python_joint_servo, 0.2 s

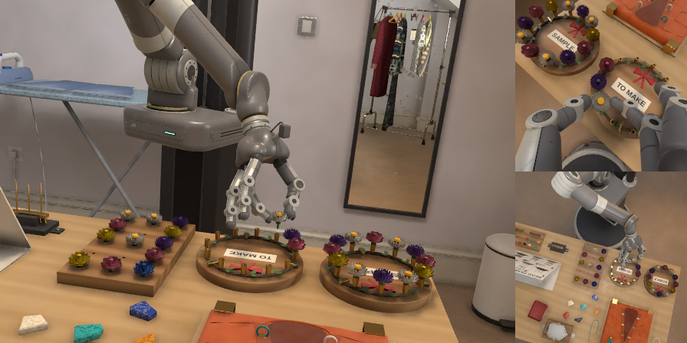R joints -7 46 68 137 71 -51 29, 289 478 92, 32 53 -79, 87 -50 2, 29, tips 0 -28 175, 30 94 176, 0 24 178, -30 94 176. Torso joints 707. Camera 1175 916 453, -84 -47 -28, -50 86 8
arm.servo_j([-0.121, 0.798, 1.183, 2.389, 1.243, -0.886, 0.502])
arm.gripper.move(0.029)
arm.move_thumb(0.000, -0.028, 0.175)
arm.move_index(0.030, 0.094, 0.176)
arm.move_middle(0.000, 0.024, 0.178)
arm.move_ring(-0.030, 0.094, 0.176)
torso.move(0.707)

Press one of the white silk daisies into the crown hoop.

arm.servo_j([-0.127, 0.809, 1.173, 2.388, 1.230, -0.892, 0.510])
arm.gripper.move(0.014)
arm.move_thumb(0.000, -0.018, 0.172)
arm.move_index(0.030, 0.094, 0.177)
arm.move_middle(0.000, 0.007, 0.173)
